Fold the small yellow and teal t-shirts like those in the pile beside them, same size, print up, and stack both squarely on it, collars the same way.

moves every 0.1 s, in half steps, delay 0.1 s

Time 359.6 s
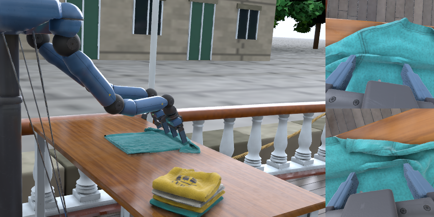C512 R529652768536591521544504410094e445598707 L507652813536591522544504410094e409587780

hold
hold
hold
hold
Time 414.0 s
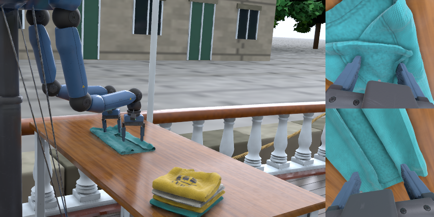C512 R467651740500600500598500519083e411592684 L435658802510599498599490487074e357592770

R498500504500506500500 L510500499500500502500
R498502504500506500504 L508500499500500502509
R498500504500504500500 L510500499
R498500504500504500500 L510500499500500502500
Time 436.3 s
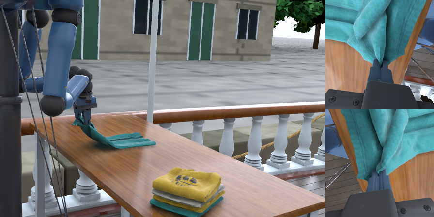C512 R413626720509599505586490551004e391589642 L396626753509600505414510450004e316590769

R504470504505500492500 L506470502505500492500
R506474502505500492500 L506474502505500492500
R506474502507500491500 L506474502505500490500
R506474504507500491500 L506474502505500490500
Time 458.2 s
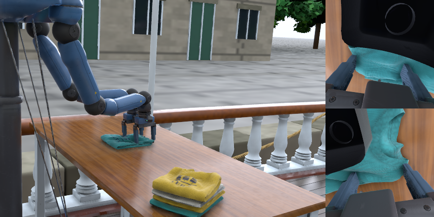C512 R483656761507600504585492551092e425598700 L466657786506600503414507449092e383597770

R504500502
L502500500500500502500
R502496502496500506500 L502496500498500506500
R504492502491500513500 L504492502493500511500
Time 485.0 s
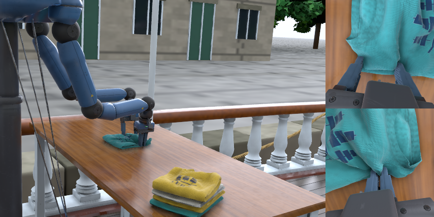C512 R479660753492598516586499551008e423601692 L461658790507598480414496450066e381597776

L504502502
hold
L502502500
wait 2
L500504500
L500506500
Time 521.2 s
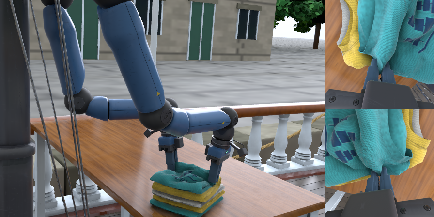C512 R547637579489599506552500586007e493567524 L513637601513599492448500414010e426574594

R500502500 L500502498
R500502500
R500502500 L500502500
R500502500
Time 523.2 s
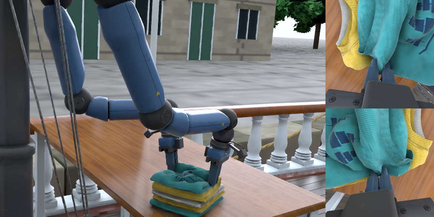C512 R547638579489599506552500586007e493567524 L513638601514599492448500414010e426574594

R500502500500500500508 L500504500500500502510
L500504500500500502508
hold
hold
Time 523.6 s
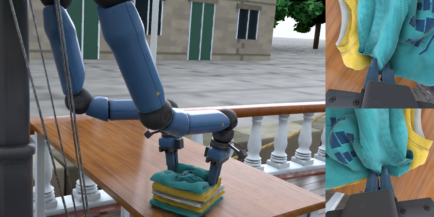C512 R547639579489599507552500586014e494567524 L513638601513599492448500414017e427574594

R500500502500500500506 L500500500500500500504
R502502502 L502502502
R502504504500500500505 L502504504500500500512
R504504506 L504502506
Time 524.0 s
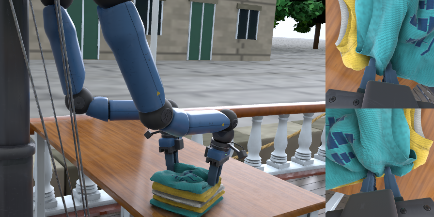C512 R547639580489599506552500586025e494567524 L513639601513599492448500414019e427574594

R503502508500500500506 L506502506500500500513
R504502506 L506502506
R504504506500500500506 L504504506500500500506
R504504506 L504504506
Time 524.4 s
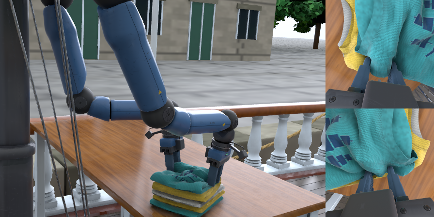C512 R548640581489599506552500586037e495566526 L514639603513599491448499414043e428574594

R502502506500500500506 L504502504500500500506
R502502506 L504502506
R504502506500500500506 L504504506502500500507
R504504506 L506504506
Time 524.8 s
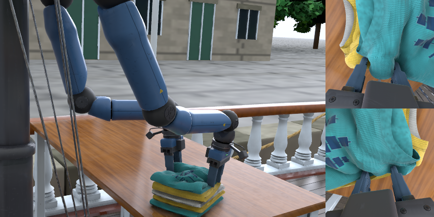C512 R548640582489599506552500586048e496565527 L515640604513599491448499414055e429573594

R504504506500500500506 L506506506500500500506
R504502506 L504506506
R504502506500500500505 L504504506500500500506
R504504506 L504504506
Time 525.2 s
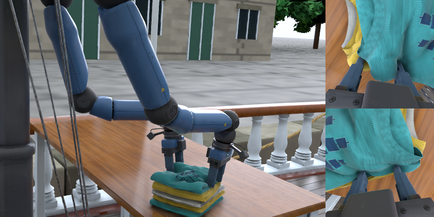C512 R549640583489599506552500586059e497564528 L516640605513599492448499414068e430573595

R504504506 L504504506
R504504506 L506502506
R504504506 L506504506
R502504506 L504504506
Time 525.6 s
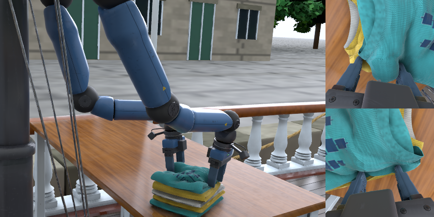C512 R550641584489599506551500586059e498563529 L516641606513599491448499414068e431573595

R502504506 L504502504
hold
hold
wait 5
R502500502 L502500502
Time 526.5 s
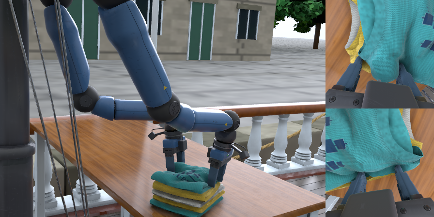C512 R550641585489599506551500586059e499562530 L517641607513599491448499414068e432572596

R502490502500500498500 L502490502502500500500
R500480502498502496500 L502480502
R500476500498502496500 L502474502504500500500
R498472498498500496500 L500472500504500502500
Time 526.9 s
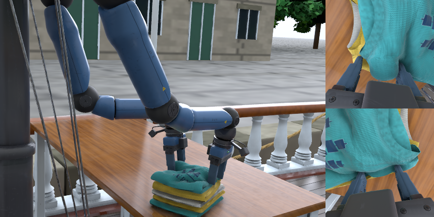C512 R550638585490599506552500585059e498563530 L517638607513599492448500414068e432573596

R498466498498500496500 L498466494504500504500
R498462498498500494500 L499462492506500504500
R498460496500500494500 L499460492507498507500
R498460496500500494500 L499460492507498507500
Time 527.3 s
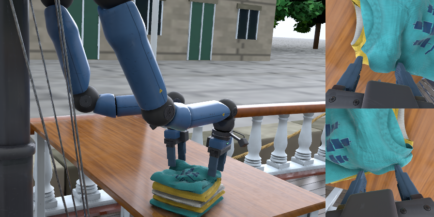C512 R550630585494600505552499585059e495565528 L517630606510599496449502414068e432572595

R498460496498500494500 L499460492507500507500
R496464498498500494500 L499464492507500507500
R498478500 L500478496
L500492498
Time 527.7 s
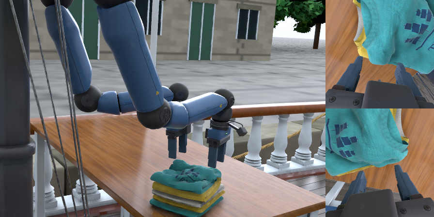C512 R549622584499600505552496585059e492567526 L517622604505600502449504414068e434572594

hold
R500500500
L498502502498500498500
L493502509491502489500
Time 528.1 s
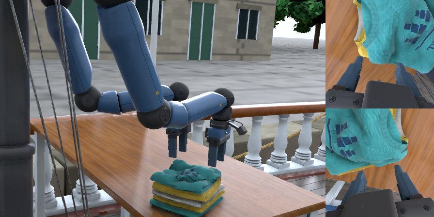C512 R549622584499600505552496585059e492567526 L517622604505600502449504414068e435572594

L489502517484502479500
L486502521480502472500
L486502521478502470500
L486502521478500470500
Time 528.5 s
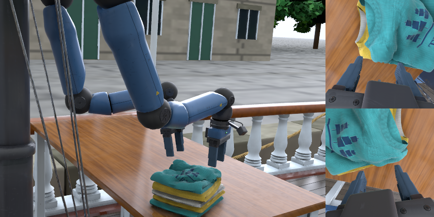C512 R549622584499600505552496585059e492567526 L514622608521597489448502415068e426574595

L488502519480500472500
L493510515482500474500
L495518514484500475500
L495522512486500475500
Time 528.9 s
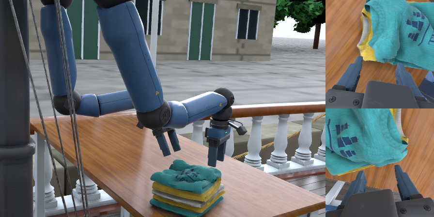C512 R549622584499600505552496585059e492567526 L512624612541588475448500414068e416575594

L493524511486500477500
L493524511486500477500
L493522511486500475500
L493522513486500475500
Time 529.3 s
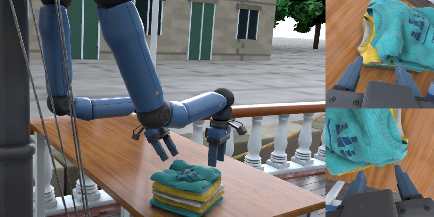C512 R549622584499600505552496585059e492567526 L511629615556575466448500415068e411576593

L493520511486500477500
L498518506489500483500
L502516502493498489500
L502516498495500490500
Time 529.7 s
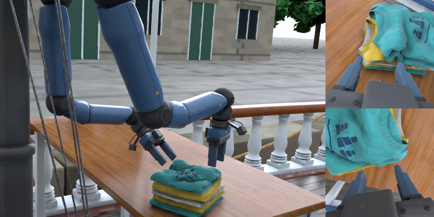C512 R549622584499600505552496585059e492567526 L510634617567562459448500415068e410576593

L502514498495500492500
L502508498496500496500
hold
hold
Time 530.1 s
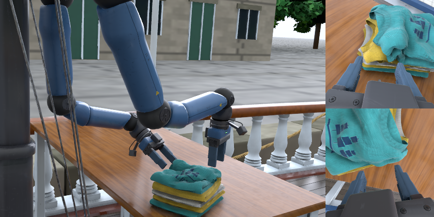C512 R549622584499600505552496585059e492567526 L511636616570558457448500415068e411576594

hold
L505500490
L512500481500500498500
L513500483
L513500489
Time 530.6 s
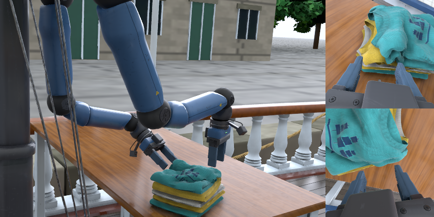C512 R549622584499600505552496585059e492567526 L512636614570557457448500415068e411576593

L515498491
L515498493
L513498493
L513500491
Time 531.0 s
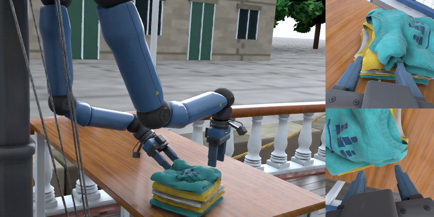C512 R549622584499600505552496585059e492567526 L515636612570557457448500415068e412576594

L513500491
L513500493
L512498499
L511496507
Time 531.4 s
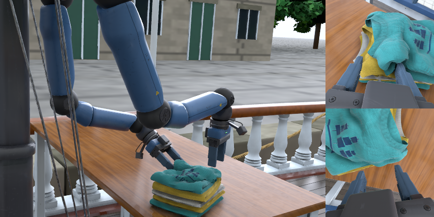C512 R549622584499600505552496585059e492567526 L518636611570557457448500415068e414576595

L511496511
L511496513
L509496513
L509494511
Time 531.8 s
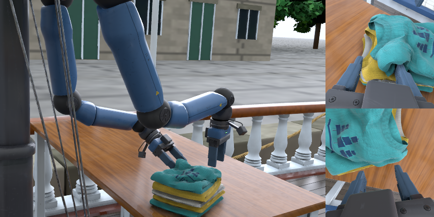C512 R549622584499600505552496585059e492567526 L521635613570557457448500415068e416575596

L511492511
L509494513
L509496513
L509498513
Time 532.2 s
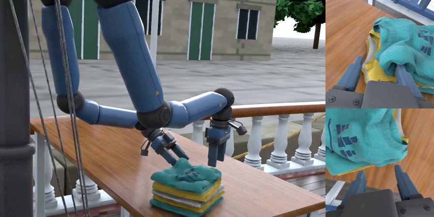C512 R549622584499600505552496585059e492567526 L523634615570557457448500415068e419575598

L509498513
L507498513
L507498513
L507498511
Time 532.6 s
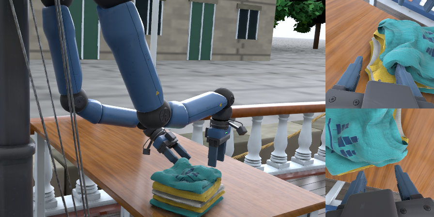C512 R549622584499600505552496585059e492567526 L525634618570557457448500415068e421574600

L506500506
hold
hold
hold
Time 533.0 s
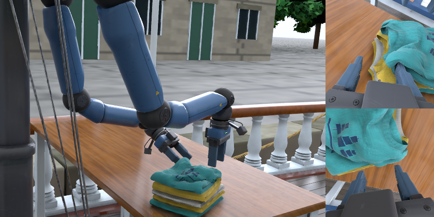C512 R549622584499600505552496585059e492567526 L526634620570557457448500415068e423574601

hold
hold
hold
L500498498
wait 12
L502500506
L505500512
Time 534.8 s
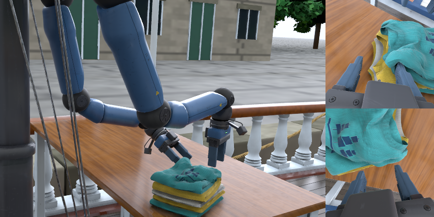C512 R549622584499600505552496585059e492567526 L526634619570557457448500415068e423574601

L507500515
L509500515500498500500
L507502513
L507500513
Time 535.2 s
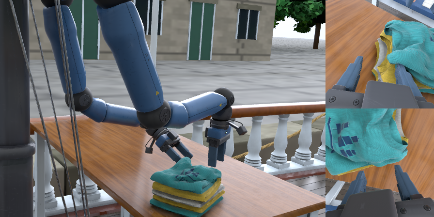C512 R549622584499600505552496585059e492567526 L527634622570557458449500414068e425573603

L507498517
L507500519
L506500521
L504498520502500502500
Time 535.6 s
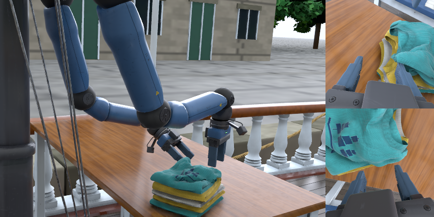C512 R549622584499600505552496585059e492567526 L529634626571557458449500414068e427572606

L496492520504500506500
L490484519505500508500
L486480521505500508500
L485480517505500510500
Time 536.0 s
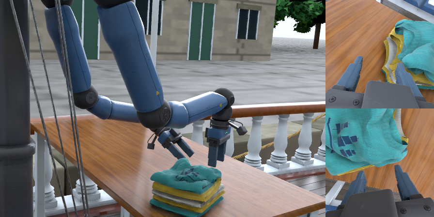C512 R549622584499600505552497585059e492567526 L528632631568561459449500414068e428572607

L484480499509500517500
L484480479514500521500
L482478471516500523500
L482476471514500525500
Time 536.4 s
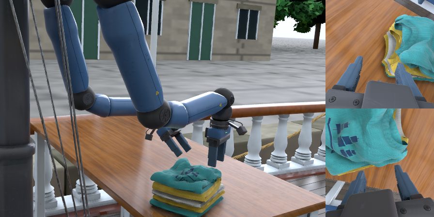C512 R549622584499600505552497585059e492567526 L525628631560571464449500414068e426573604

L482476471514500525500
L480478470514500525500
L480478472514502523500
L482478472514502523500
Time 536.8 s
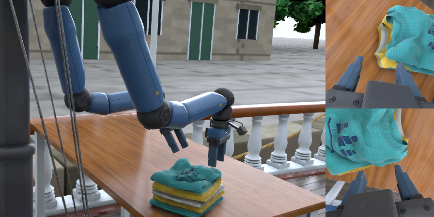C512 R549622584499600505552496585059e492567526 L521623624545585473449500414068e424574600

L488488469514500525500
L497496464514500525500
L501502460514500525500
L499504460516500527500
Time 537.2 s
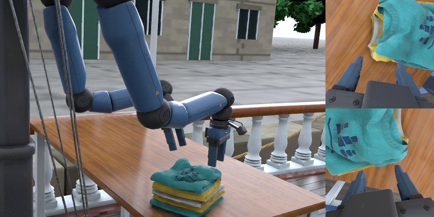C512 R549622584499600505552496585059e492567526 L518620617529594483449500414068e427573598

L499502462516500527500
L499500464514500523500
L500500478507500515500
hold
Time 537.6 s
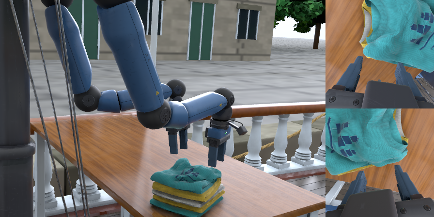C512 R549622584499600505552496585059e492567526 L518621609510599495449501414068e434572596

L498500500
hold
hold
hold
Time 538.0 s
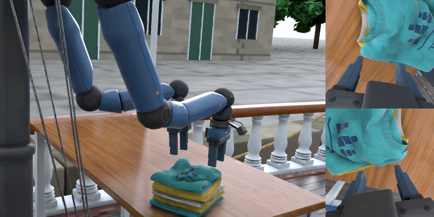C512 R549622584499600505552496585059e492567526 L518621608507600495449500414068e435571596

R507494489502500498503 L506498498502486502495
R512488477502500498504 L512498499504470502491
R514488471502500500500 L516498499504464502500
R515488469502500500506 L514500499502464502490
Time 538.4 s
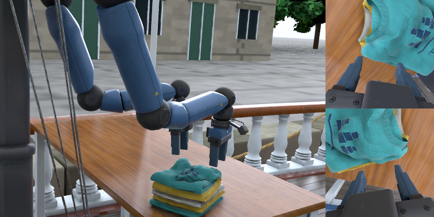C512 R551621582500600506552495585059e492567525 L519621608507600498459501409064e437571596

R514486471504500500500 L514498499502466502500
R514486473 L514498499502466502495
R512488473502500498500 L514498499502464502500
R512488473502500498504 L514498499502464502495
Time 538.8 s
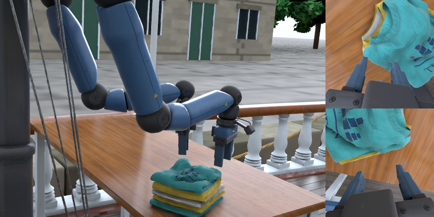C512 R554618575500600508552493585065e492568521 L522620608505600501485501401049e441569595

R512488473504500500500 L512500499502464504500
R514486473 L514498499504464504495
R514488473502500500500 L514498499504466502500
R514488473502500498504 L514498499502466502496
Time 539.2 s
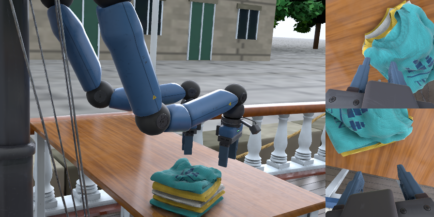C512 R557615569500599511552491585069e492569518 L525620607502600504513503401039e445567595

R512488471502500498500 L512500499502466502500
R512488473504500500500 L512500499502464502495
R514488473 L514498499502464502500
R512486473502500500504 L514498497504466502495
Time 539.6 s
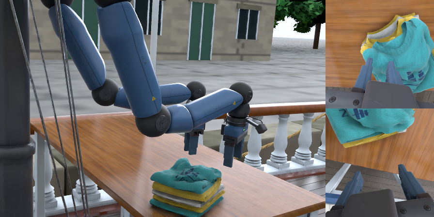C512 R560613563501599513552489585073e492569515 L528620607499600505539505408030e450565595

R504486472502500498500 L513502493504468504500
R494486471502500498500 L509508489504470504496
R490484473504500498500 L509508489504472502500
R488486473504502498505 L509508489504472502495
